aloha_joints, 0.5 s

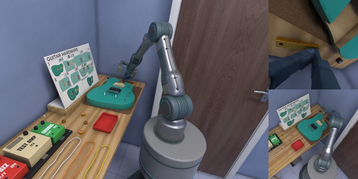R joints 48 34 101 28 22 -4, 499 -462 24, 41 -20 -89, 86 40 31, 0. Torso joints 98. Base. Camera 58 655 575, 26 -84 -47, -94 -34 9
[0.844, 0.592, 1.770, 0.491, 0.381, -0.077, 0.00, 0.098, 0.000, 0.000, 0.000]

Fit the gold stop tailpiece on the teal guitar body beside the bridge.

[0.832, 0.555, 1.714, 0.264, 0.523, -0.032, 0.36, 0.098, 0.000, 0.000, 0.000]
